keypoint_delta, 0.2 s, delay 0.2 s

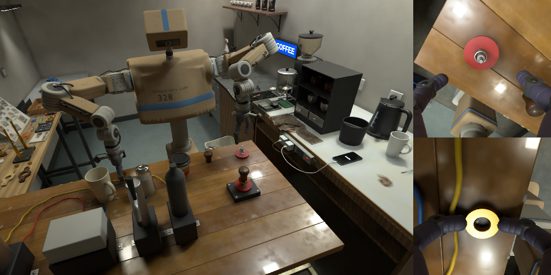R -427 729 820, 0 100 0, -37 0 93, 32, tips 0 -24 129, 0 24 129. L 132 611 933, 0 100 0, -54 0 -84, 83, tips 0 50 146, 0 -50 147. Base. Camera 1829, -3 55 84, 100 5 0

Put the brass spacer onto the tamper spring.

R502474501495501513506501486t500508497i500487495 L500500500497500497502500504t500501500i500499500 B500500500
